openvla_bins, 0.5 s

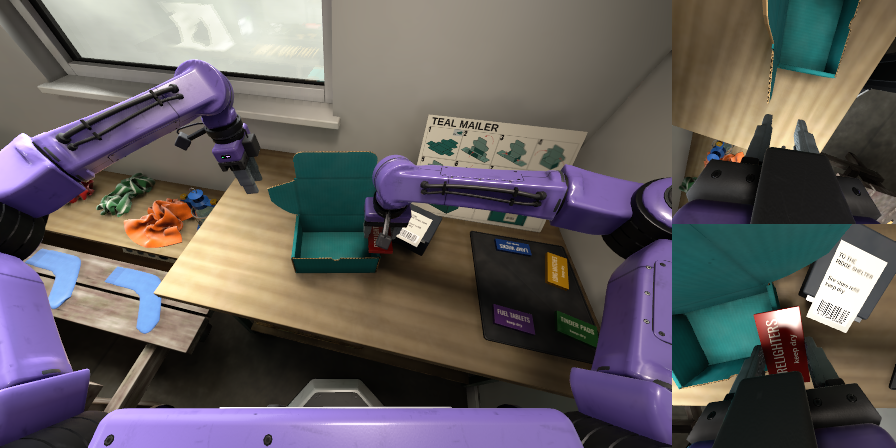R 112 20 623, 1 47 88, 100 3 -3, 57. L -196 -99 579, 12 62 77, 0 78 -63, 33. Base. Head 0 52. Camera 635, 0 -61 -79

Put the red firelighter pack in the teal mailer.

90 122 136 127 124 124 139 128 128 128 128 128 128 90 128 128 128 128 128
